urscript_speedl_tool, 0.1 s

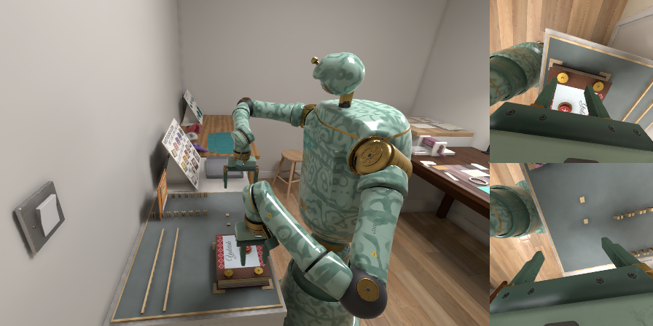R 6 510 884, -1 100 0, -99 -1 -12, 110. L 53 547 525, 0 100 -1, -99 0 -17, 52. Base. Camera 1462, 2 42 91, 100 -5 0

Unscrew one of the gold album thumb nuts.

speedl(in_tool([0.000, 0.000, 0.000, 0.00, 0.00, 0.00]), a=5) # right
rq_move(0) # right
speedl(in_tool([-0.022, -0.045, 0.071, 0.03, 0.01, 0.36]), a=5) # left
rq_move(169) # left
set_base([0.000, 0.000, 0.00])
